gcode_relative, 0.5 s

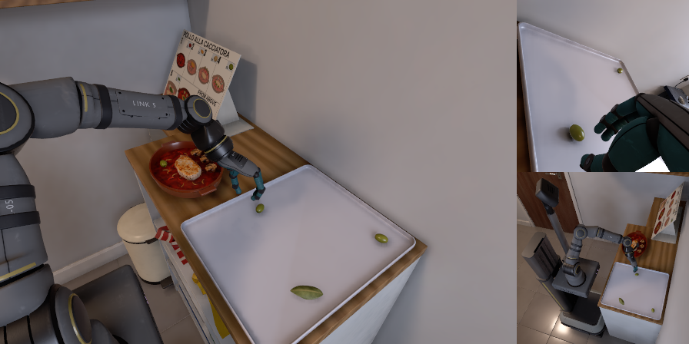R 458 171 68, 0 0 -100, 59 -81 0, 28, tips 12 19 104, 17 60 105, 3 60 105. Base. Camera 201 -261 524, 44 65 -62, 83 -56 -1

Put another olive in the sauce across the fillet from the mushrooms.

G91 G1 X0.9 Y-2.6 Z-0.2 A0.0 B0.3 C-0.6 S28.1
